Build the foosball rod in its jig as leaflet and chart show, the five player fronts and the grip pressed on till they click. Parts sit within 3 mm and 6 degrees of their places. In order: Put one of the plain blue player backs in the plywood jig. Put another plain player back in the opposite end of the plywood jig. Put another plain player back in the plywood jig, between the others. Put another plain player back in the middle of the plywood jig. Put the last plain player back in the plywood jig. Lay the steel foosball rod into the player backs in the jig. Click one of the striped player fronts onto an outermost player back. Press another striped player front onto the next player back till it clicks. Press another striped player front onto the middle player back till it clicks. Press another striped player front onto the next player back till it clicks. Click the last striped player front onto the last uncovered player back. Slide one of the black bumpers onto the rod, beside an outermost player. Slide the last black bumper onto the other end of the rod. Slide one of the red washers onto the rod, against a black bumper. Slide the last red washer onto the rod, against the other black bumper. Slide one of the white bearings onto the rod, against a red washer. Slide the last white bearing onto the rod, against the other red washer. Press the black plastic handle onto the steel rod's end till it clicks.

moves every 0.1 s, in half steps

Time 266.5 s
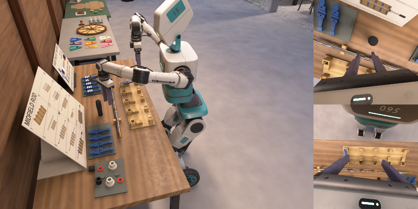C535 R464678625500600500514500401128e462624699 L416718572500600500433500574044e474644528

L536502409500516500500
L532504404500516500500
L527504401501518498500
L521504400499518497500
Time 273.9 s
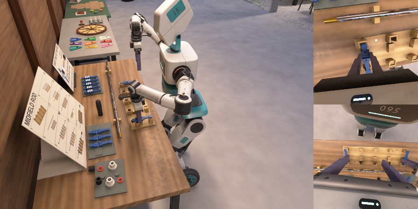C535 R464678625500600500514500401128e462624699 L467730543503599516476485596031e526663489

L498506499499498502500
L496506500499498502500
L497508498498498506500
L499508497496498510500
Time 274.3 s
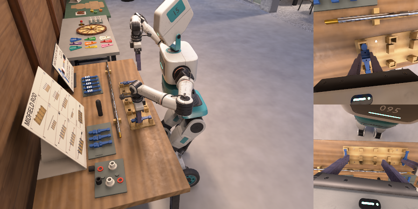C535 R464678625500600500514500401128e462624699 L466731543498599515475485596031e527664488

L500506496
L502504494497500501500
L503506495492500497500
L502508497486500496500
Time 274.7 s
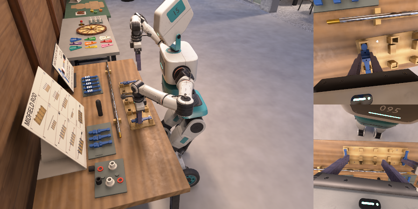C535 R464678625500600500514500401128e462624699 L467731543497599510475489596031e528665488

L501508498482500495500
L500506500483500497500e462472512
L500504500489500498500
hold
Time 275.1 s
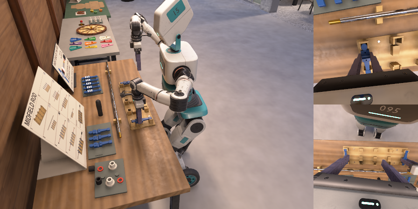C535 R464678625500600500514500401128e462624699 L467732542500600500475500597031e521660490

hold
L500504500502500501513
hold
hold
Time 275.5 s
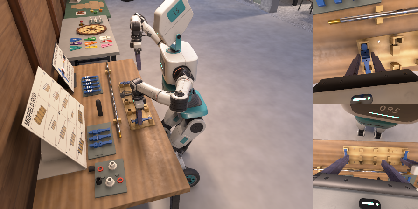C535 R464678625500600500514500401128e462624699 L467733542500600500475500597044e521660490

L499502502
hold
hold
hold
L500470500
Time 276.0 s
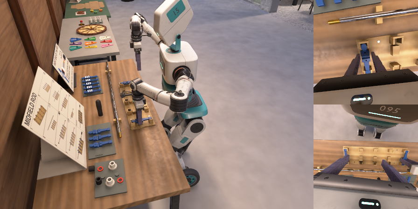C535 R464678625500600500514500401128e462624699 L467733543499600500475499597044e521660490

L498442496
L482434484
L461442468
L440466453499500497500
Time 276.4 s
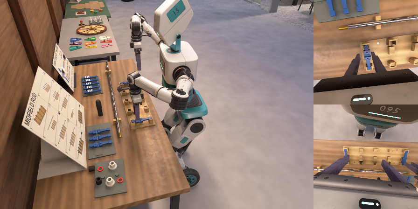C535 R464678625500600500514500401128e462624699 L462720539499600501475499597044e521657491

L427492443
L422506439
L422508439e466490512
L423506438e462488516
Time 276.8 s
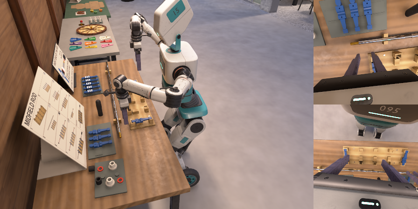C535 R464678625500600500514500401128e462624699 L446719526501600501475499597044e513655493

L422506437e458490518
L421508438
L421508438
L422508437
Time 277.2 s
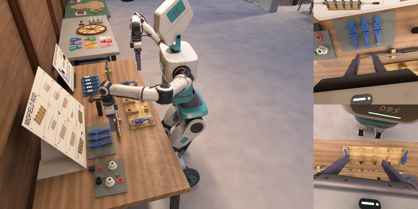C535 R464678625500600500514500401128e462624699 L429720512501600501475499597044e502654498

L422508437498502503500
L426514441
L435524450
L459536467497500501500
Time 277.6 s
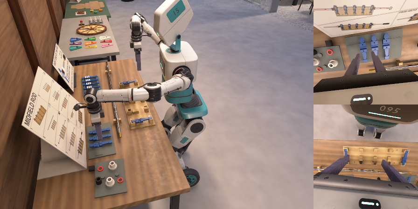C535 R464678625500600500514500401128e462624699 L413723500500600501475499597044e488657507

L482542484
L493528493
L498510496
hold
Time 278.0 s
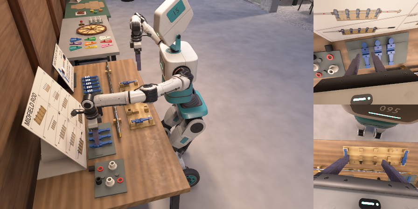C535 R464678625500600500514500401128e462624699 L411729498500600501475500597044e485660509

hold
hold
hold
hold
L498512499
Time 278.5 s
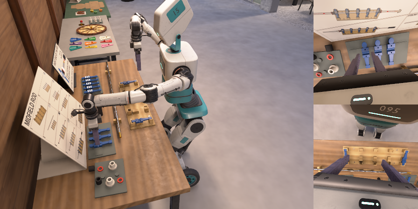C535 R464678625500600500514500401128e462624699 L411729498500600500475500597044e485660509

L498526499500498500500
L500532500
L500530500
L500524500
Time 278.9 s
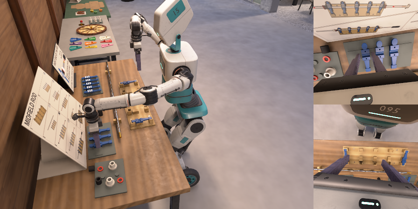C535 R464678625500600500514500401128e462624699 L411736498500600500474500597044e485662508

L499518502
L500510500
L500506500
L500502500
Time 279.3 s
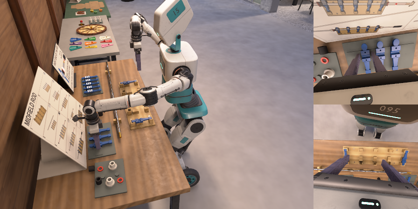C535 R464678625500600500514500401128e462624699 L411738498500600500475500597044e484664508

hold
L500498500499500502460
L500500500500500500460
L500500500500500500460
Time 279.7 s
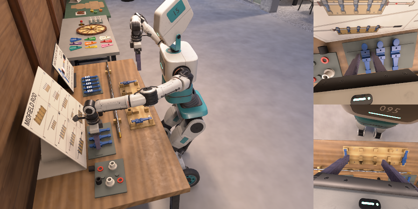C535 R464678625500600500514500401128e462624699 L411738498500600500474500597044e485664508

hold
L500500500500500500462
hold
hold
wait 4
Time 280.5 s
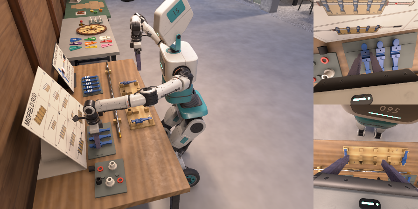C535 R464678625500600500514500401128e462624699 L411738498500600500474500597031e485664508

L500468500
L502434504
L512420519
L526426538503500499500e527458487
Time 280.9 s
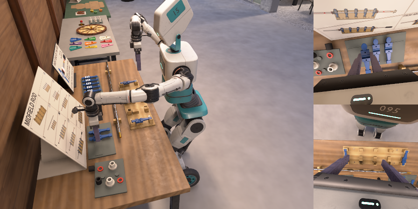C535 R464678625500600500514500401128e462624699 L412724501499600500475500597031e487658507

L542454562506500499500e541466476
L555486582507500497500
L561502588507500497500
L560502589507500497500
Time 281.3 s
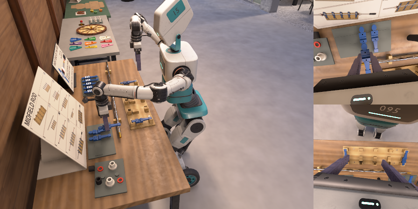C535 R464678625500600500514500401128e462624699 L424721518500600504475496597031e497654501

L560502592507500497500
L560504592507500497500
L558504591507500497500
L558502591508500498500e515492495
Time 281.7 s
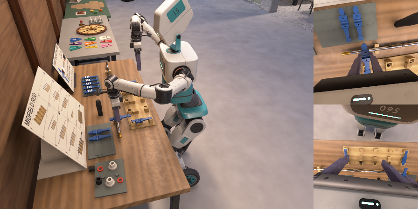C535 R464678625500600500514500401128e462624699 L437721538501600507475493596031e502654498

L558502591508500498500
L561502590507500497500
L560502592507500497500
L558504591507500497500
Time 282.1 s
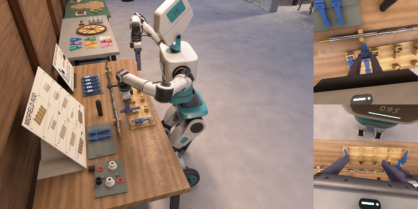C535 R464678625500600500514500401128e462624699 L450722558502599511474489596031e503652498

L556508585507502497500
L549514576508502498500
L532526551
L514536523e487506506
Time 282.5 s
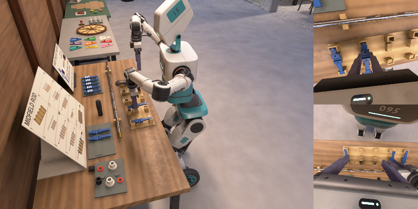C535 R464678625500600500514500401128e462624699 L459726572503599515475486596031e500651500

L505526508e493504503
hold
hold
hold
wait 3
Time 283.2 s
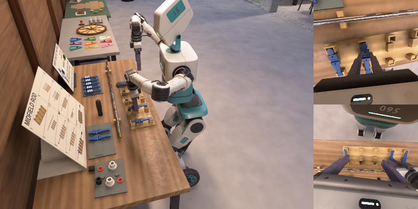C535 R464678625500600500514500401128e462624699 L460728572503599515475486596031e499652500

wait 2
L500506500
L500512500501498498500
L501512498
L498508499
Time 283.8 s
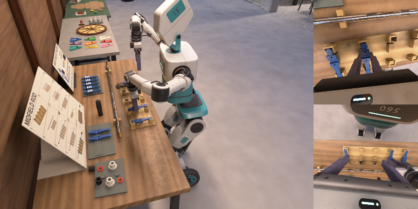C535 R464678625500600500514500401128e462624699 L460730572503599516474486596031e499653500

L497506498499500502500
L497506498499500502500
L497508498497498505500
L499508497496498510500
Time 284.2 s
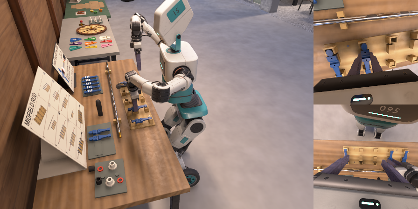C535 R464678625500600500514500401128e462624699 L459730572500599515474486596031e500652500

L500508496497500508500
L502506494497500501500
L502506494490498496500
L502508497484498495500
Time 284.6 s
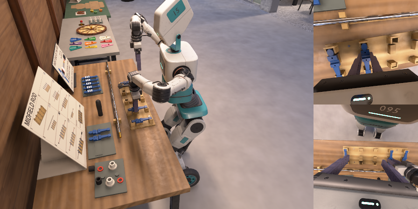C535 R464678625500600500514500401128e462624699 L459731572497599511474488596031e499652500

L501508498482500495500
L500506500484500495500
L500504500490500496500
L500504500
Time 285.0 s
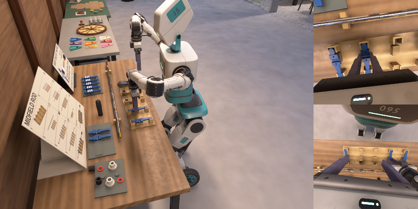C535 R464678625500600500514500401128e462624699 L459732572500600500474500597031e492649506

hold
hold
L500504500500500500513
hold
hold
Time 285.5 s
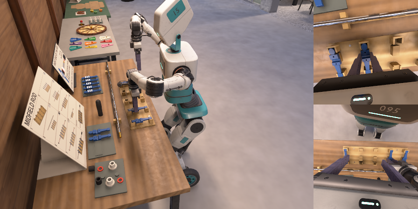C535 R464678625500600500514500401128e462624699 L459732571500600500474500597037e492649506

hold
hold
hold
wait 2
L500468500e509482501
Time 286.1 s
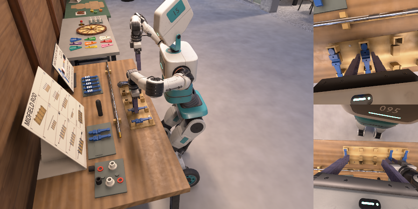C535 R464678625500600500514500401128e462624699 L459733572500600500474500597044e492649506

L498436496e519470500
L480432476e523480493
L459446453e523496486
L443472433e518506486
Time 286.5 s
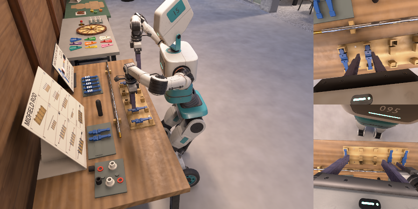C535 R464678625500600500514500401128e462624699 L455719566500600500474500597044e497645504

L433494422
L431504419
L431506419
L429508418
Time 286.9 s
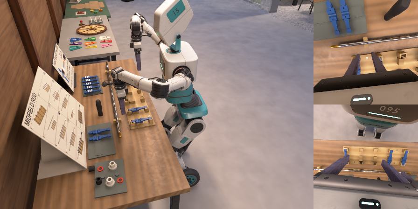C535 R464678625500600500514500401128e462624699 L440719549500600501474499597044e498649502

L428506419
L430506420
L430506420499502502500
L428506419e467502522
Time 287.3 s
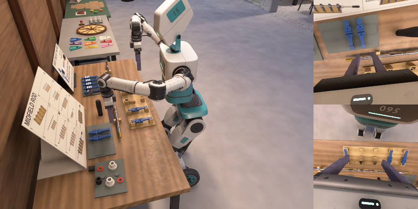C535 R464678625500600500514500401128e462624699 L424720531501600501475499597044e494652504

L428508419e459506528
L430512423
L439522431
L458536455
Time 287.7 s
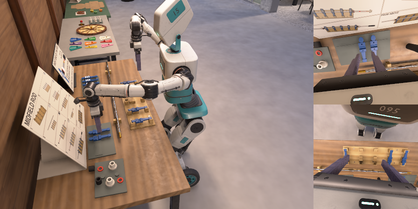C535 R464678625500600500514500401128e462624699 L410723514501600501475499597044e484655510

L478544479
L492530495
hold
hold
